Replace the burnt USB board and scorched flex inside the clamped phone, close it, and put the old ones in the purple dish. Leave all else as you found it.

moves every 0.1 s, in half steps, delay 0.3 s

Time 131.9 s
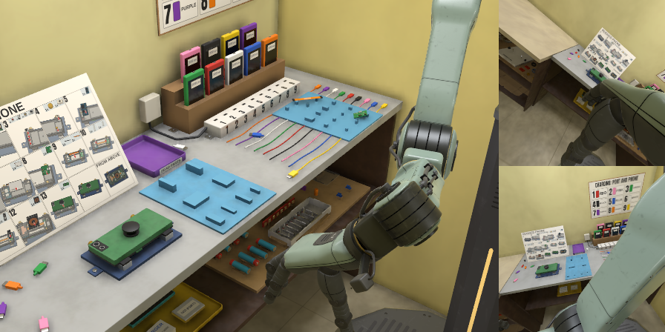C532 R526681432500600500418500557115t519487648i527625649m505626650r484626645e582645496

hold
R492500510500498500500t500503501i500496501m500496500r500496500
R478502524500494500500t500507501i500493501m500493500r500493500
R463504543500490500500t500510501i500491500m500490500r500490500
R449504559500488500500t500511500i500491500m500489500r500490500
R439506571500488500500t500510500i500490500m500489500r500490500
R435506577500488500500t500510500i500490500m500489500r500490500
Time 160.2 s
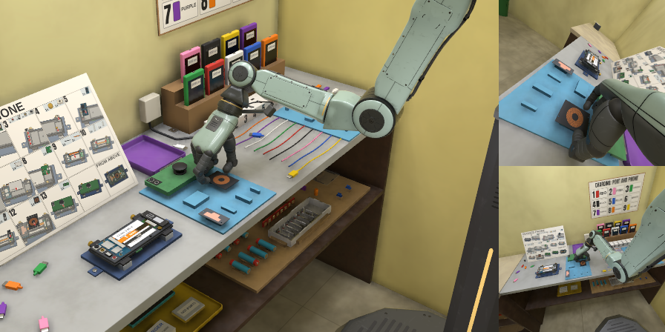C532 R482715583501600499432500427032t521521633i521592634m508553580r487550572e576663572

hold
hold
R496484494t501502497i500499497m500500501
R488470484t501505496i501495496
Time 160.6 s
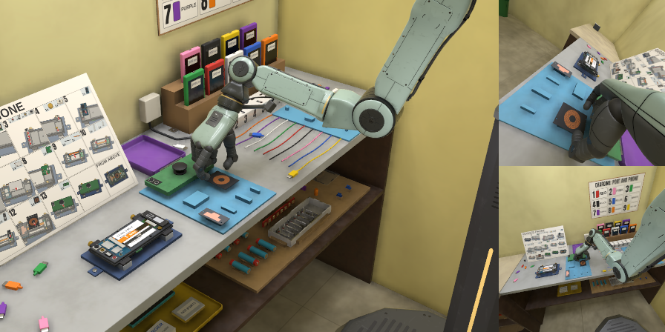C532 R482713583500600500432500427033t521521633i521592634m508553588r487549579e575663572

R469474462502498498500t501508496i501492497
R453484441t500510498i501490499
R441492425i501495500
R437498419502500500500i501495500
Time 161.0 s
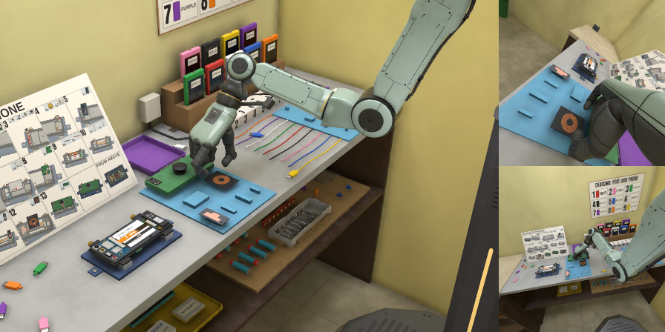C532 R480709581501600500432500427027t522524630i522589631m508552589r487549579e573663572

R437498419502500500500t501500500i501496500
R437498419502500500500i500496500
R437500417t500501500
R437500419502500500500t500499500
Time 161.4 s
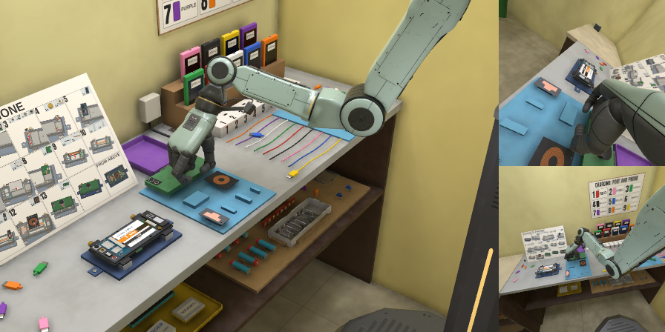C532 R466707564502600502432503426014t522533629i523580631m508552589r487549579e563659568

R441500425t500504498i501495498m500500499r500500499
R447502433t500501500i500500499m499500500r500499500
R461508451500498502500t500501500i500499500m499500500
R478512470t500501501i500503501m500500501r500500501
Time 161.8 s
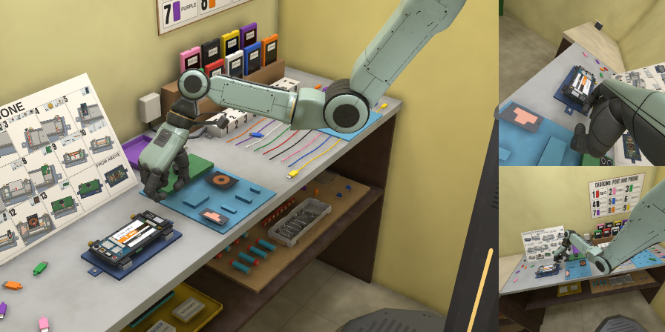C532 R452707546504600504433505426013t522532629i523577631m508552589r487549579e551653562

R490510486
hold
hold
R502500502500500500500
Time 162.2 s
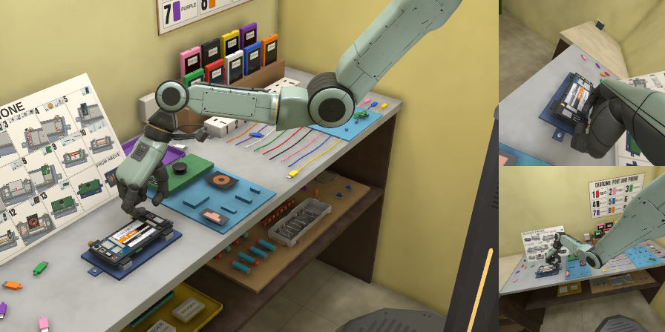C532 R445709537504600504433506426011t522534628i524576630m507552589r487548580e545650559

hold
hold
R500504500500502500500
R500510502
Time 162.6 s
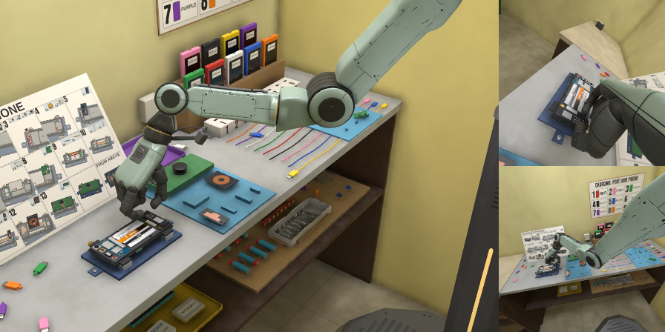C532 R445709536504600504433505426011t522535629i524578630m508552590r487549580e545650559

R500512502
R498510500
R500508500
R500508500
R500506500
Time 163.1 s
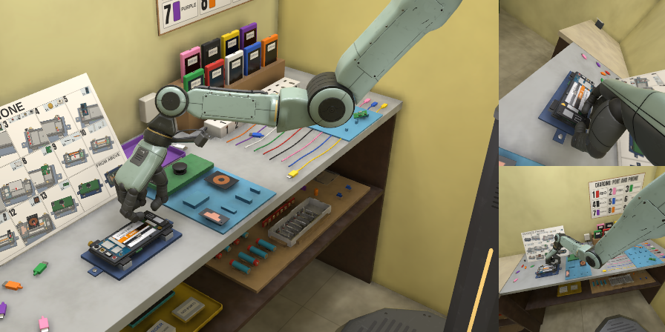C532 R445711536504600504433505426011t522535629i524578630m508552590r487549580e545650559

hold
Ri499500501
Rt500503500i500497501
Rt500505500i500496501
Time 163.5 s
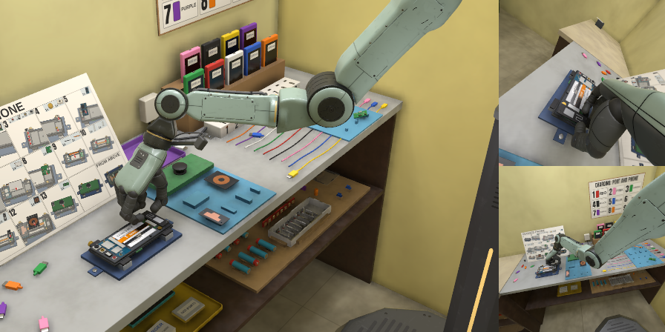C532 R445713536504600504433505426010t522535629i524577630m508552590r487549580e545649559

Ri501495500
Rt500498500i501495500
Ri501495500
Rt500503498i500495498m500500498r500500498
Rt501510496i501491495m500499496r500500496
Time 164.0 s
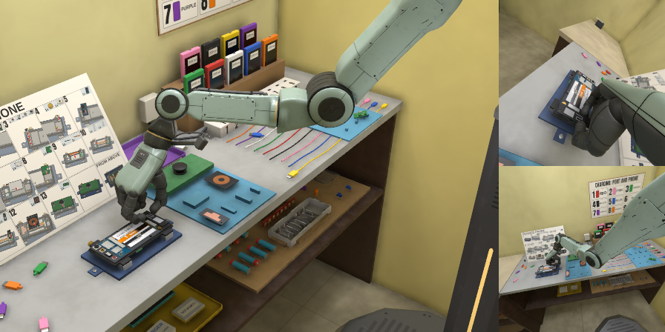C532 R445713536504600504433505426006t522538629i524574631m508552590r487549580e545650559

Rt501515493i502488492
Rm500500496r500500496
Rt502516493i503485492m500500496r500500497
Rm500500496r500500497
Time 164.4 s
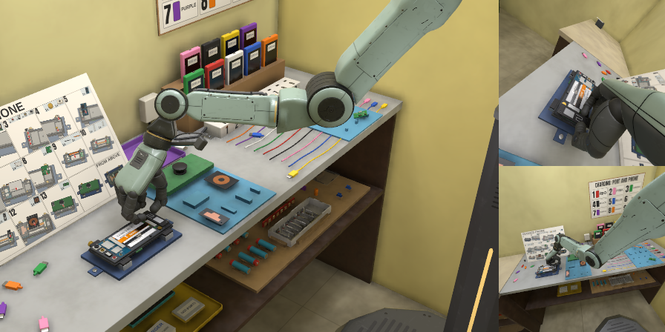C532 R445713536504600504433505426006t522537629i524572631m508552587r487549577e545649559

Rm500500496r500500497
hold
Rm500500496r500501497
R500498500
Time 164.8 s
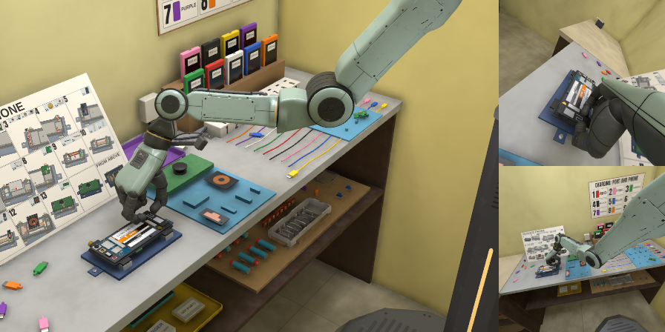C532 R445713536504600504433505426006t522537629i524572631m508552582r487549573e545649559

R500496500m500501497r500501497
R500492500
R502490500m500502498r500501498
R500490500
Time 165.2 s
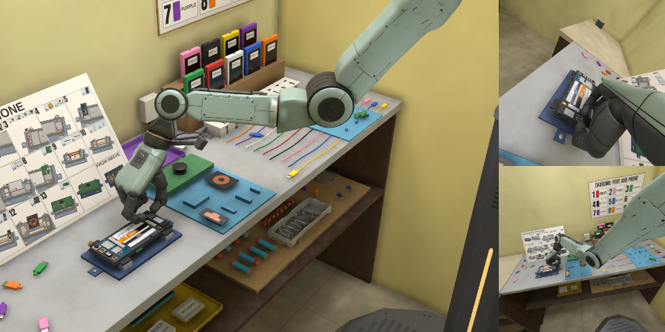C532 R445712536504600504433505426006t522537629i524572631m508552577r487550570e545650559

R500488500
R500482500
R500480500
R500484500
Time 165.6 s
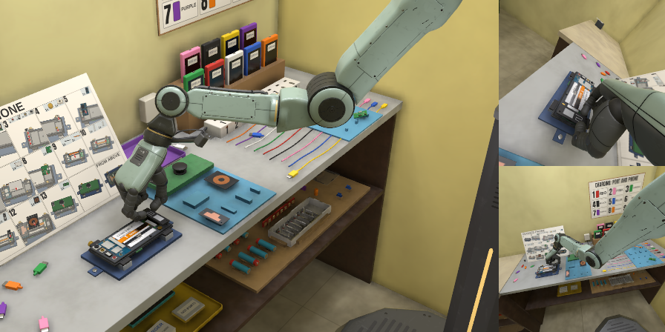C532 R445710536504600504433505426007t522537629i524572631m508554576r487551568e545650559

hold
hold
R500500500
hold
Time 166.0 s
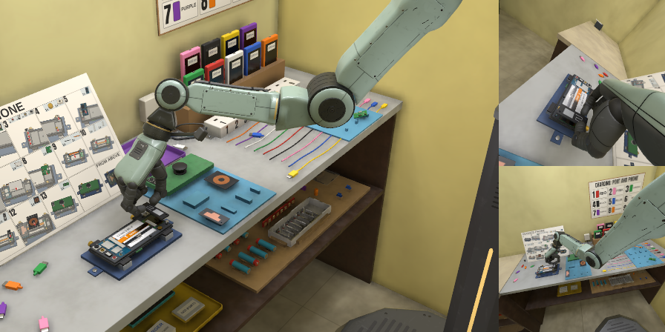C532 R445707536504600504433505426007t522537629i524572631m508554576r487551568e546650559

R506500508500500498500t501514493i502488493r500501500
R518500524t501512494i502489494
R533500544500500498500t501511495i502490495
R545500563t501510495i502491495
R555502575500500496500i502492496
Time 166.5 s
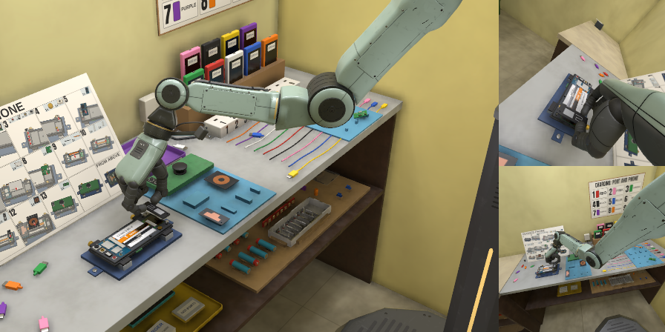C532 R447707539504600504433506426007t522537629i524572631m508554576r487551568e547651560

R561506581t500509496
R557516575500498496500i501492496
R547534561500498494500t500508496
R531542540i501493496
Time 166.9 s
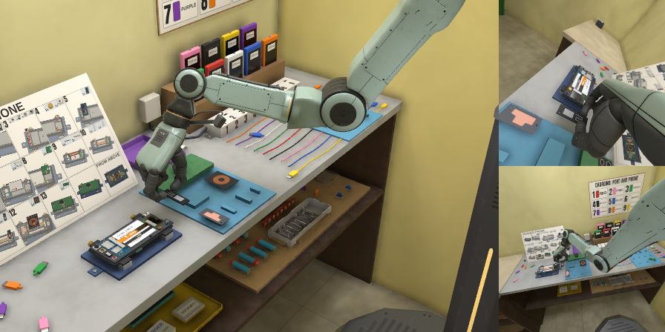C532 R459707555506600504433507426007t522537629i525572631m508554576r487552568e556656565

R512540516
R502528504t500504498i500496498
Rt500500501i499500500
Rt500499500i500501500
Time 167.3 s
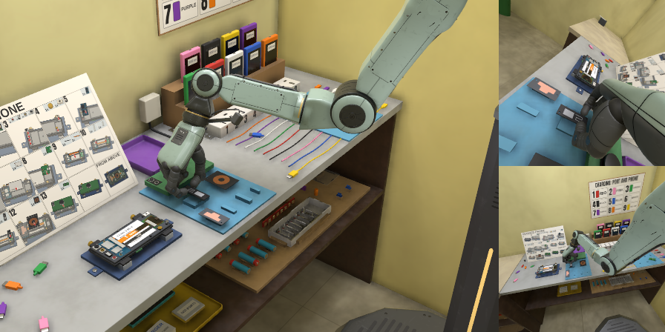C532 R466714564508600503434508426007t522537629i524572631m508554576r487552568e561658568

Rt500499500
Ri500502500
Rt500498500i500502500
Rt500497500i499505501
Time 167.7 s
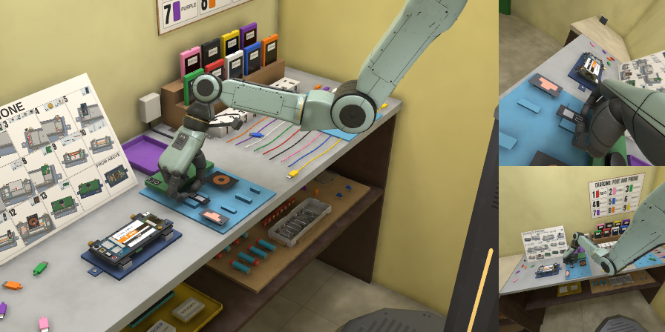C532 R466717564508600504434508426008t522536629i524572631m508554576r487552568e561658568

Rt500498500i499505501
Ri499505501
hold
hold
R498498500
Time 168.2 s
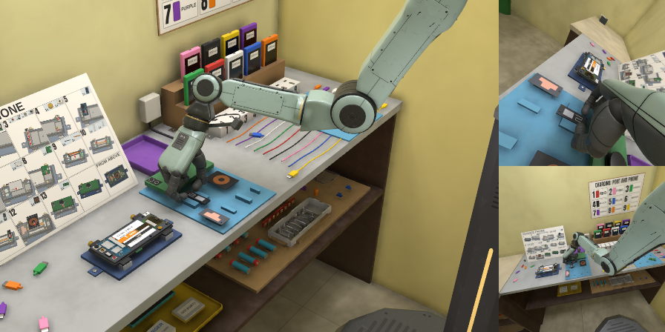C532 R466717564508600504434508426012t522534629i524576631m508554576r487552568e561658568

R500490500
R500478500t500501500m500500501r500499501
R500478500m500499506r500498506
Ri500499499m500498509r500497508
R500498500m500498509r500498508
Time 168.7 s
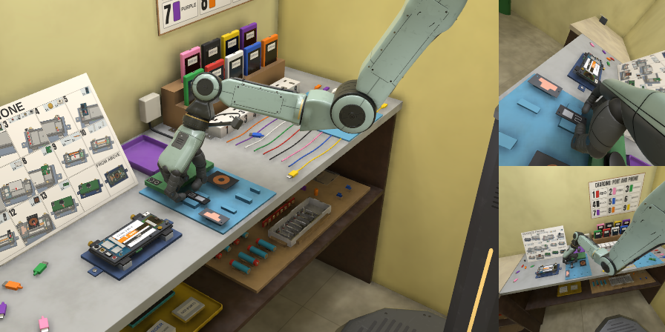C532 R466715564508600504434508426014t522533629i523579631m508554576r487552568e561658568

Rm500500507r500499506
Rm500500505
R500494498500504500500t500496499i499504500r500500502
R498482498502514500500t500492501i499507500m500500502r500500501
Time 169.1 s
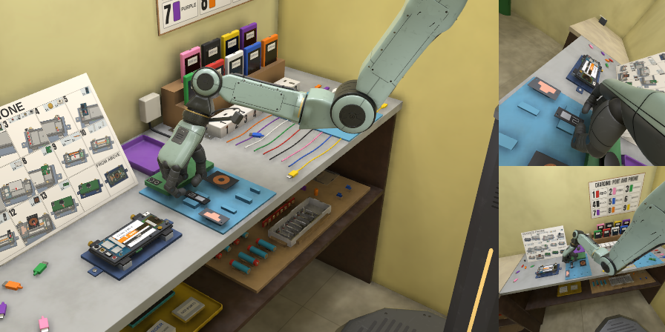C532 R466713564508600504434508426011t522534629i523578631m508552585r487548576e561658568

R494476492502524502500t500490501i499510500
R488480480500532502500t500492501
R482486470500536502500t500496499
R476490462502536504500
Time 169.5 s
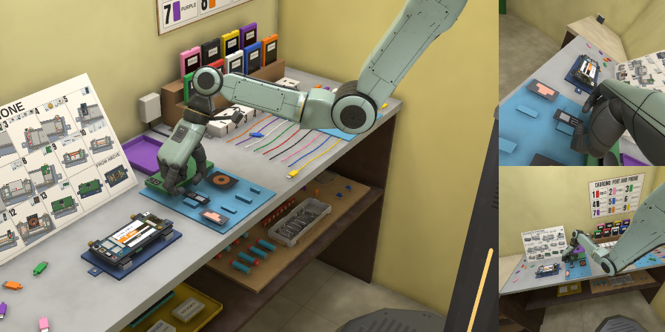C532 R465710563508600504428509431020t522529629i523583631m508552589r487548579e563659567

R473496456502536504500i500501500
R471498454502536504500
R469498452502538504500
R469500452500538504500
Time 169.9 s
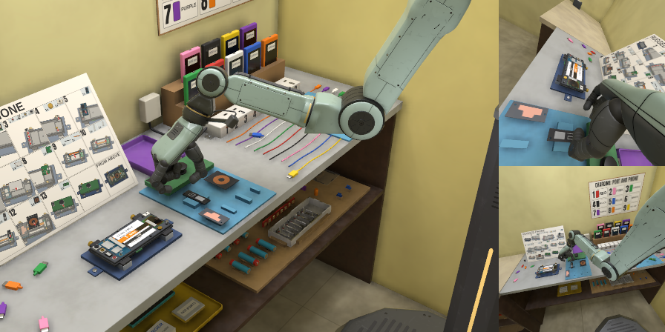C532 R461707556507600502412507453028t522524629i522589631m508552590r487548579e565661562

R469500452500536504500
R469500452502536504500
R469500452502536504500
R469500450502536504500
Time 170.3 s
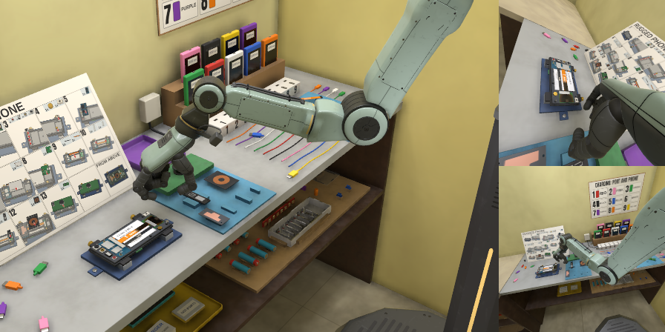C532 R454707546506600501402506481028t522523629i522589631m508552590r487548579e564660556

R471500452502538504500
R471500452502538504500
R469498450502536504500
R469498450502536504500
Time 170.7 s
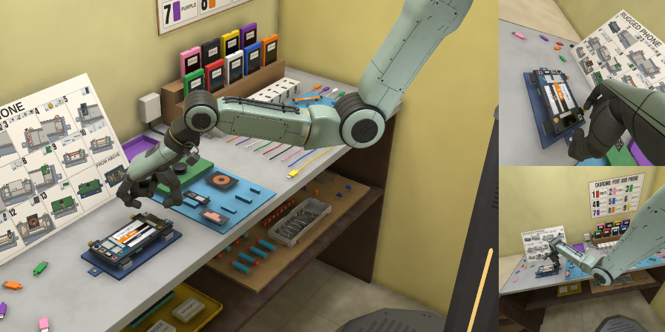C532 R447707535504600501401504509028t522523629i522589631m508552590r487548579e559657549

R471500452502536504500
R471500454500536504500
R473500458500538504500
R478502464502538504500
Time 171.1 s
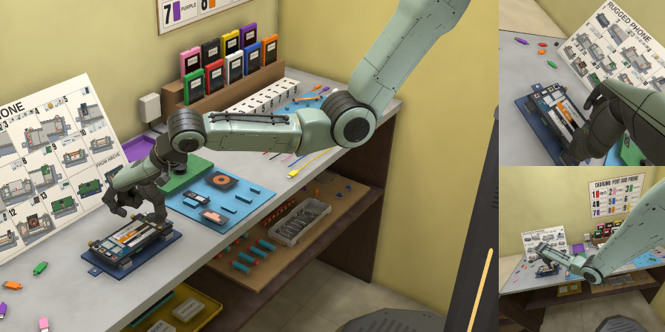C532 R440707524502600501407501537028t522523629i522589631m508552590r487548579e550651540

R482506470502530504500
R486510476500520502500
R492510484500512500500
hold
